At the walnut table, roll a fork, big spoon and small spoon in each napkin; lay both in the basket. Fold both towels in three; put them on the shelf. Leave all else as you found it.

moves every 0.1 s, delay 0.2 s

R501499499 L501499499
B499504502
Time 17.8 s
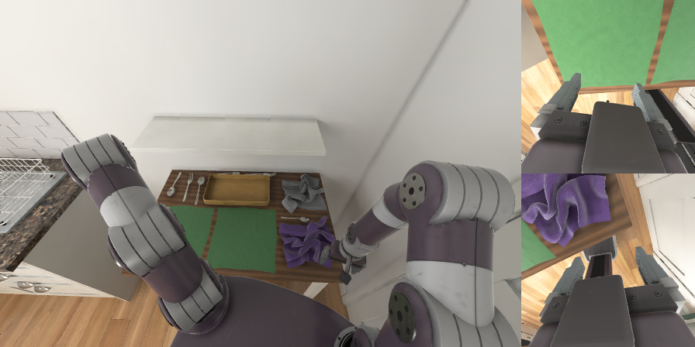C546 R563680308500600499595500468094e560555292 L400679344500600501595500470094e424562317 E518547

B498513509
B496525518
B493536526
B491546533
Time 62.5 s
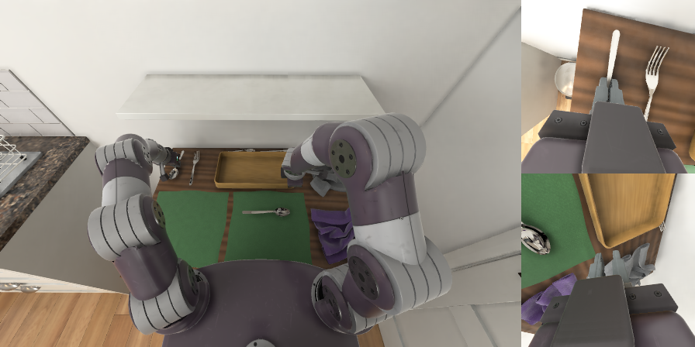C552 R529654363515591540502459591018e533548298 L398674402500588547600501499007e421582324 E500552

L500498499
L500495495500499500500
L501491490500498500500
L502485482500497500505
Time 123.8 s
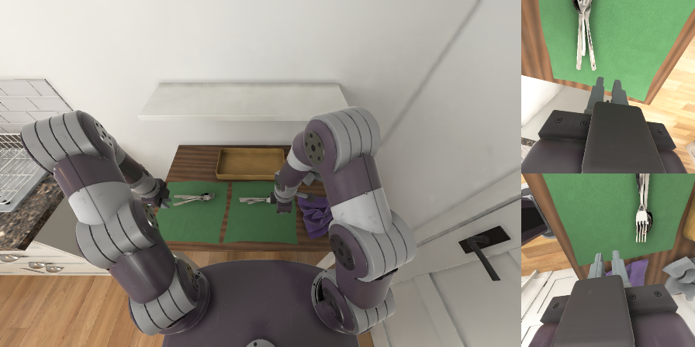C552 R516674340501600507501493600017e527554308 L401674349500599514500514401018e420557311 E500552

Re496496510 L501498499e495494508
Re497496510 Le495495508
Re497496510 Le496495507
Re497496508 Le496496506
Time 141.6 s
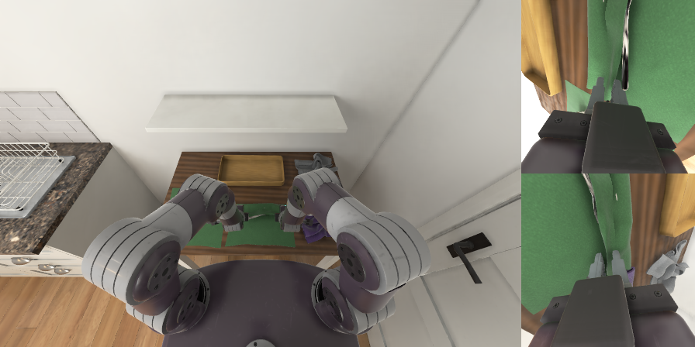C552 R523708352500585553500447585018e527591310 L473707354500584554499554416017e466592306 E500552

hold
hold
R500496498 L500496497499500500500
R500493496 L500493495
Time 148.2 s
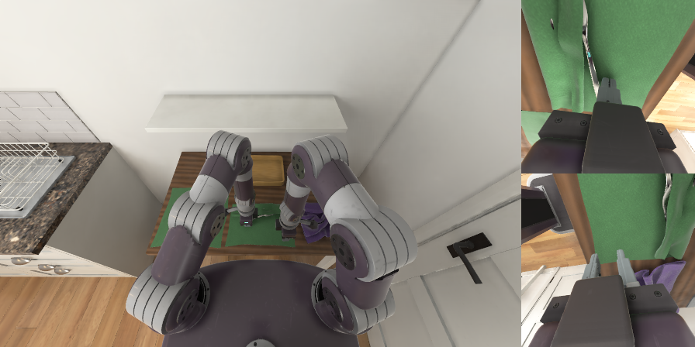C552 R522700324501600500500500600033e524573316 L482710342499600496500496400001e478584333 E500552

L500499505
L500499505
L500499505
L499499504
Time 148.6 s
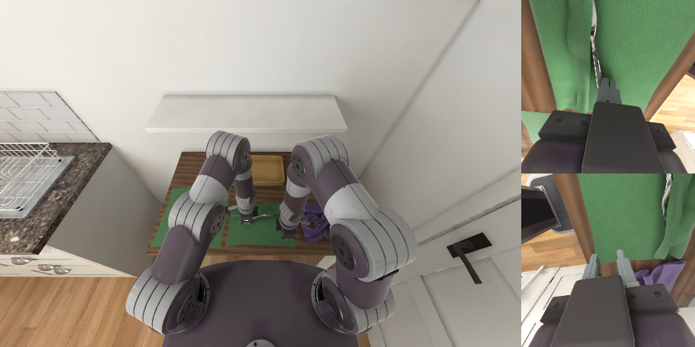C552 R522700324501600500500500600033e524573316 L482710345499600496500496400001e477585334 E500552

L499499504
L500500505
L500500505
L500499505
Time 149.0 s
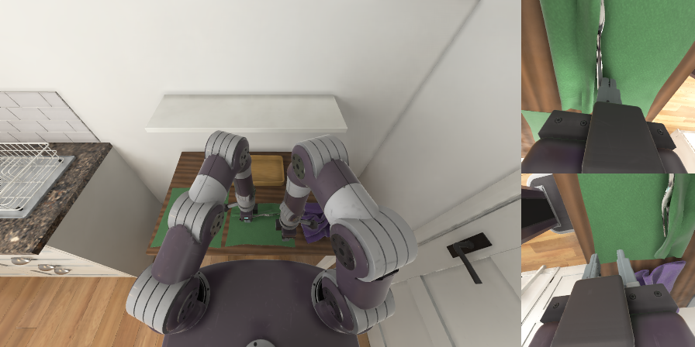C552 R522700324501600500500500600033e524573316 L482710347499600496500496400001e476585334 E500552

L500500505
L500500504
L500499499
hold
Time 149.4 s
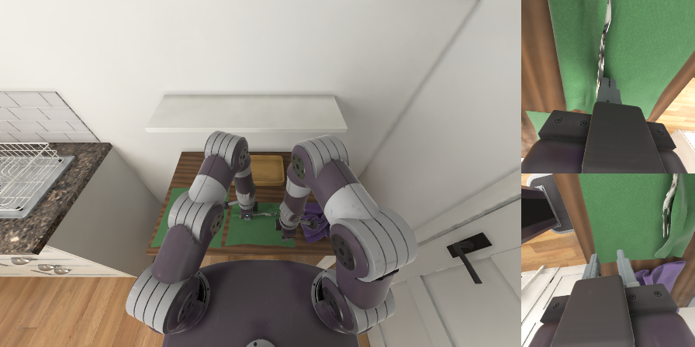C552 R522700324501600500500500600033e524573316 L482710350499600496500496400001e476586335 E500552

hold
hold
hold
hold
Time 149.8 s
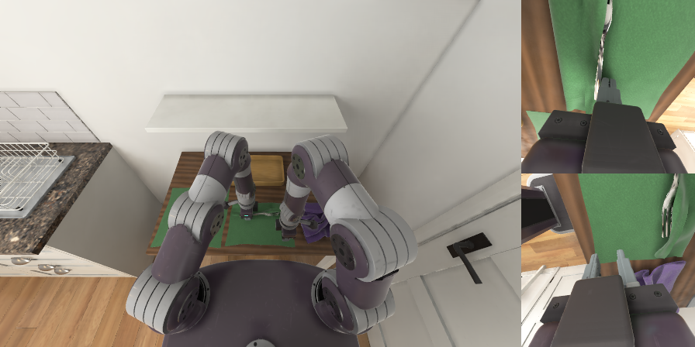C552 R522700324501600500500500600033e524573316 L482710350499600496500496400001e476586335 E500552

R500501498 L499497497
R500502498 L498493495
R500504497 L497490491
R501506496 L496488487501500499508
R501507495 L494487484
R500507495 L492489481501500500508
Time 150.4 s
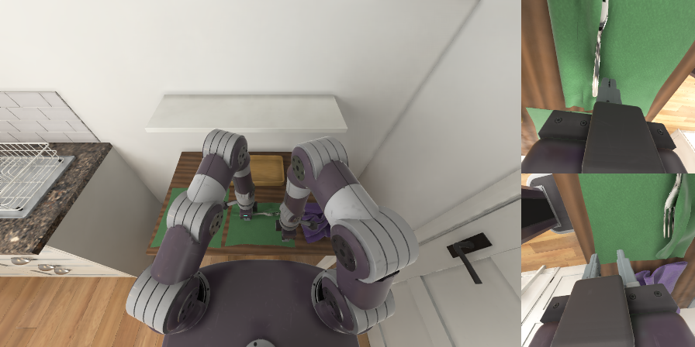C552 R522701324501600500500500600033e524574315 L481708348500600497500497400001e475583333 E500552

R500507496 L492492479
R501507497500501501500 L492495478500500500509
R501506497 L491497477501501500500
R500506498 L490500476501501499507
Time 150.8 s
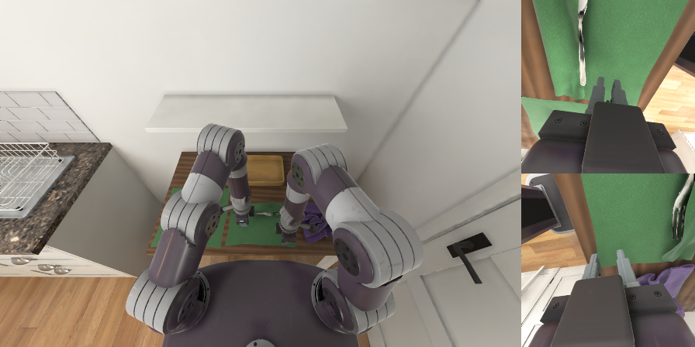C552 R522704322501600500500500600033e525578314 L478703340500600498500498400016e474577331 E500552

R500506498 L492502478501500499500
R500506498 L493504482
R500506499 L495508487
R500506499 L496510490
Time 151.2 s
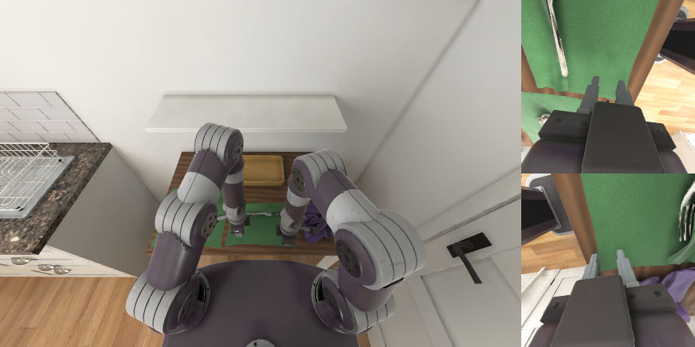C552 R523708321500600500500500600033e526581313 L474703331500600500499500400032e474576330 E500552

R500505499 L498511494
R500504499 L499510495
R500503499 L499508496
L499505497
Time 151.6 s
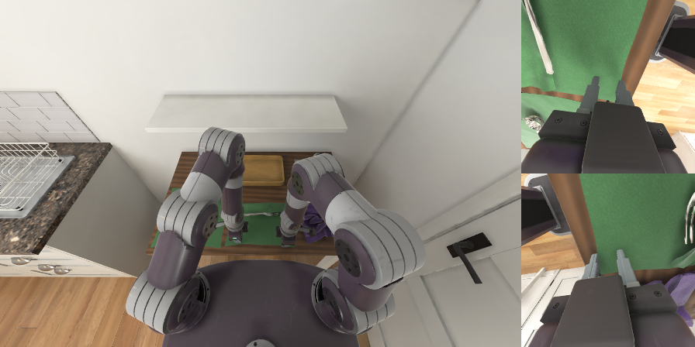C552 R523710321500600500500500600033e526584313 L473707327500600500500500400032e475581332 E500552

R500500499 Le476503438
R499500499 L500500499
Le476500437
R500499499 Le476500437
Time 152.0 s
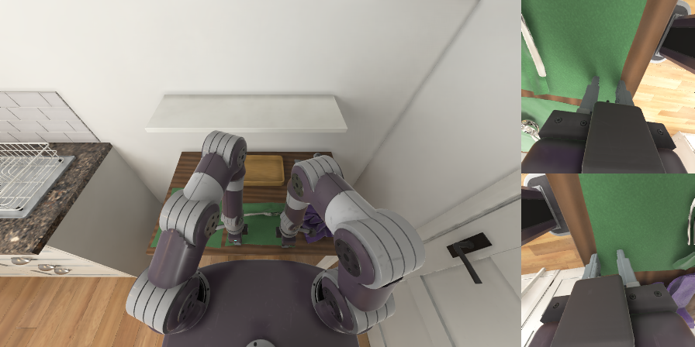C552 R523711321500600500500500600033e526585313 L472710326500600500500500400032e475584333 E500552

Le476500437
Le476500437
Le476500437
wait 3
R500500499 L500500499
R500501499 L500501499
R500502499
L500501500
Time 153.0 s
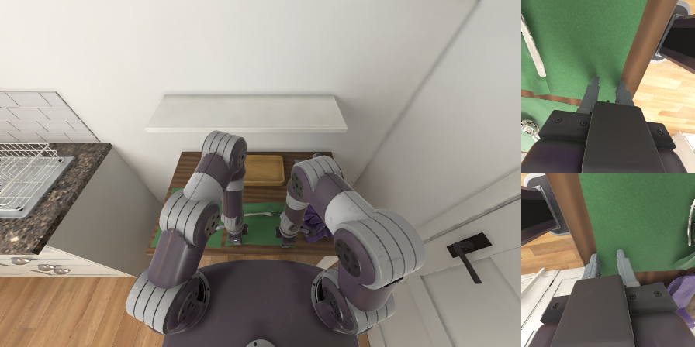C552 R522712321500600500500500600033e526585313 L472710326500600500500500400032e475584333 E500552

R500502499501500500497 L500501500
R500502499501500500496 L500501499
R500501500 L500501499
R500501500500500500500 L500501499500500500496
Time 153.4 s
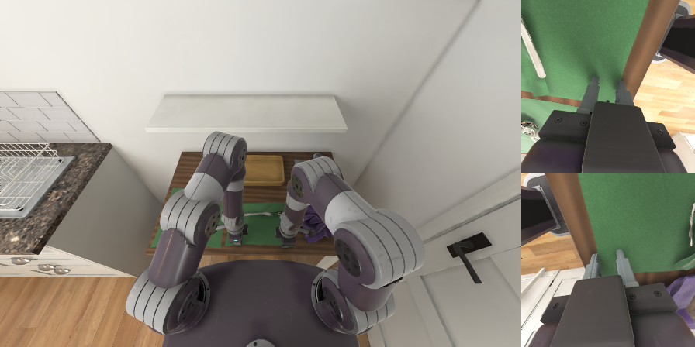C552 R523712321500600500500500600030e526585313 L472711326500600500500500400032e475585333 E500552

R500501501 L500501500
R500501501500500500495 L500502500500500500495
R500501502 L500501501
R500500502501500500496 L499501501500500500496
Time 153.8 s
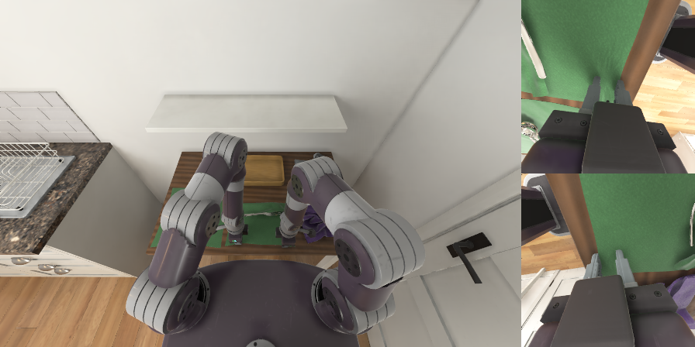C552 R523712321500600500500500600029e526585313 L472712326500600500500500400028e475585334 E500552

R500500502
R499501502500500500496 L500501501500500500496
L500501502
R500501501500500500496 L500501502500500500496
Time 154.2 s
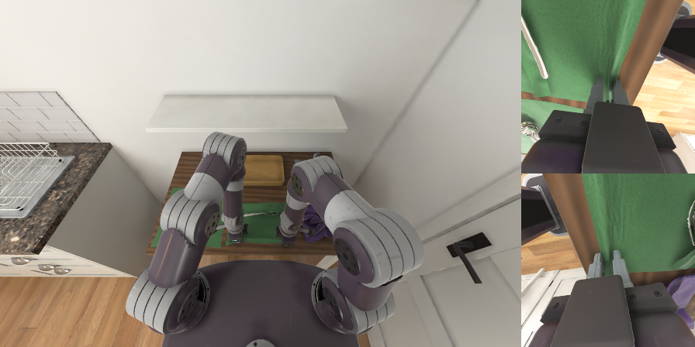C552 R523712322500600500500500600020e526585314 L472711327500600500500500400020e475585334 E500552

R500500502 L500501502
R500500502501500500497 L500501502500500500497
R500500502 L500501502
R500501501500500500497 L500501502500500500497
